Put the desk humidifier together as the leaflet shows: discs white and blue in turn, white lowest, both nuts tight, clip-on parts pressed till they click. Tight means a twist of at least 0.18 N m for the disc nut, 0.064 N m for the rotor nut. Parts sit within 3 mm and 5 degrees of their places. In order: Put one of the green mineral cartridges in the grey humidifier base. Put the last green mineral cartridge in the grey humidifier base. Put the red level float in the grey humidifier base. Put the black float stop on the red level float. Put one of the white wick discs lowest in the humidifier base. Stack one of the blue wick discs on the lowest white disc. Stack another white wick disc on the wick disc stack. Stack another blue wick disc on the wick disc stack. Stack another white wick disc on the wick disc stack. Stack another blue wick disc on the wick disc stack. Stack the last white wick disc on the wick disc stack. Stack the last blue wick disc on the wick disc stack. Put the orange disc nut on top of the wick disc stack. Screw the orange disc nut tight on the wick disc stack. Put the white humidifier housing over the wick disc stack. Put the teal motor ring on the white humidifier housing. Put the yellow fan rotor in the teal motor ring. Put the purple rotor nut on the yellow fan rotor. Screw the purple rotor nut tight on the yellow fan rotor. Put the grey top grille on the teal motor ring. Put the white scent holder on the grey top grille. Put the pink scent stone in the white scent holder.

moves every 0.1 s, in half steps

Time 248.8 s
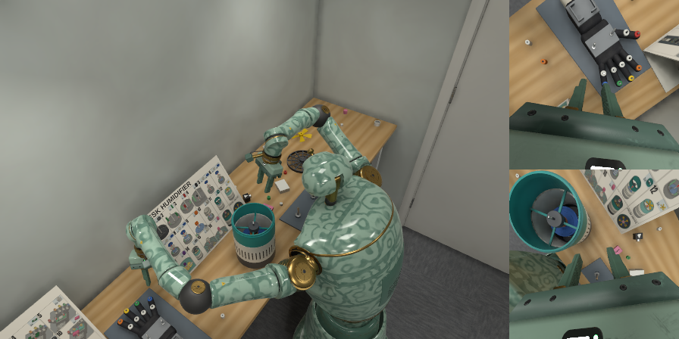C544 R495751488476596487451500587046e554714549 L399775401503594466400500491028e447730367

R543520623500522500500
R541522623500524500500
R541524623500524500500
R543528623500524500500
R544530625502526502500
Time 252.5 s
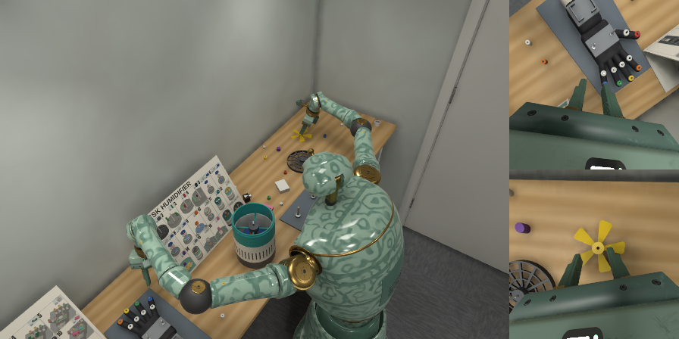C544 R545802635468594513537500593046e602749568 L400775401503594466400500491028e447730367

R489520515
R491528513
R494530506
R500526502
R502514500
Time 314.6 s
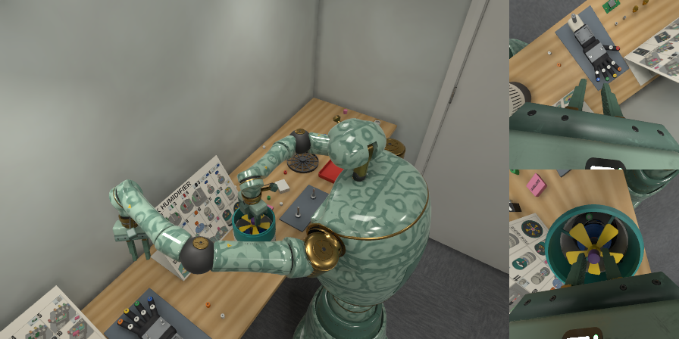C544 R485763454500600501563500423030e529715510 L399736401502594466400499491028e454691374

R502500500502402500500
R502500500502386500500
R502498498500384498500
R500498500500384498500
R500498500502382500500
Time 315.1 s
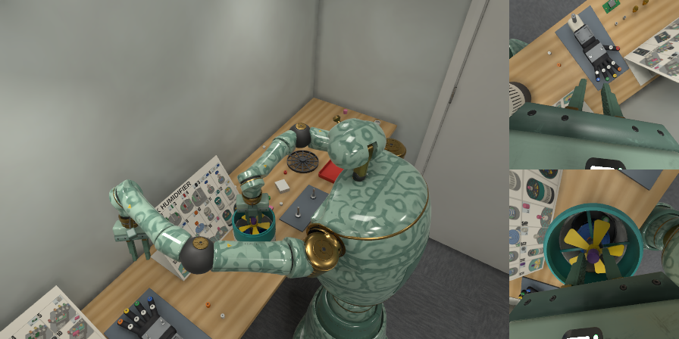C544 R485763454500600500599500513030e530708511 L399736401502594466400499491028e454691374

R500498500502382500500
R500498500500384500500e502484502
R500498500500382500500
R500498500502382500500
R502498500502382498500
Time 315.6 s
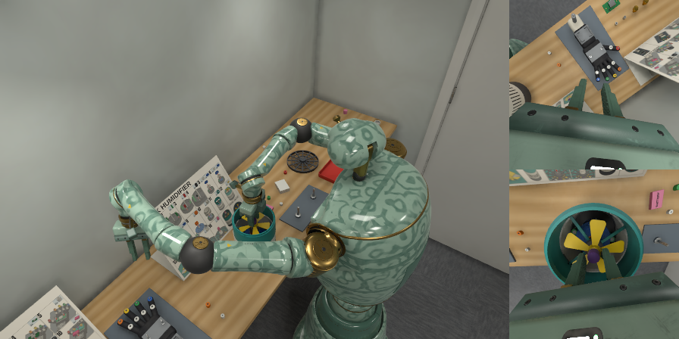C544 R485763454499600500535500594030e530702511 L399736401502594466400499491028e454691374

R502500498502382498500
R502500500500382500500
R500498500500380500500e502488500
R500498500500380498500
R502498500502382498500
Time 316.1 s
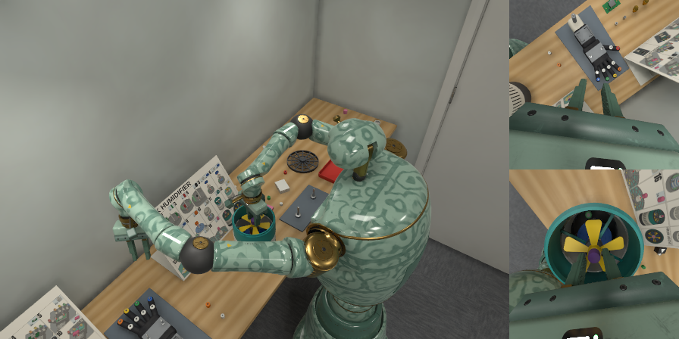C544 R485763454500600499431501573030e530698510 L399736401502594466400499491028e454691374

R502498500502384500500
R502498500500382500500
R502500500500382500500
R500500500502382500500e500498498
R500498500502382498500
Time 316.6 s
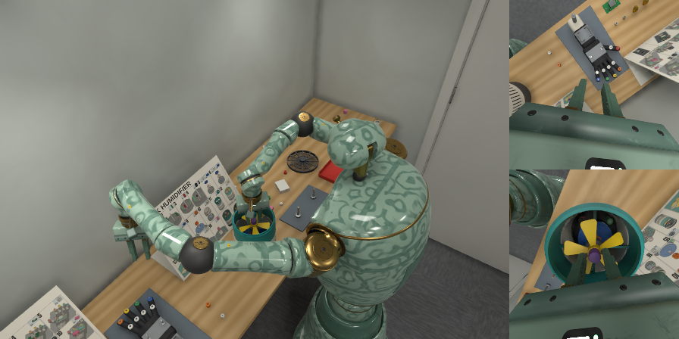C544 R485763454500600499404500473030e531695509 L399736401502594466400499491028e454691374

R502498500502392498500
R502498500502436500500
R502500500500478500500
hold
hold
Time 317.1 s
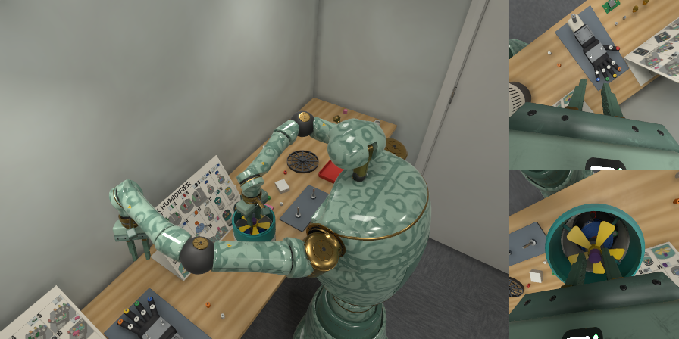C544 R485763454501600500430500429030e531694508 L399736401502594466400499491028e454691374

R502498498
R502498498500500500470
hold
hold
hold
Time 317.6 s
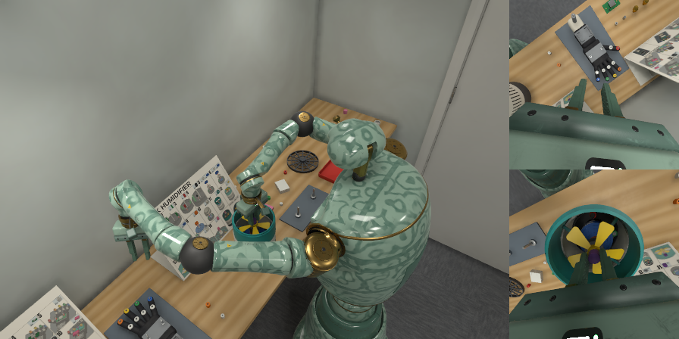C544 R485763454501600500430501429021e531694508 L399736401502594466400499491028e454691374

R502498500500508500500
R502500500500544500500
R502502500500584502500
R502502500498604502500
R504502500498608502500
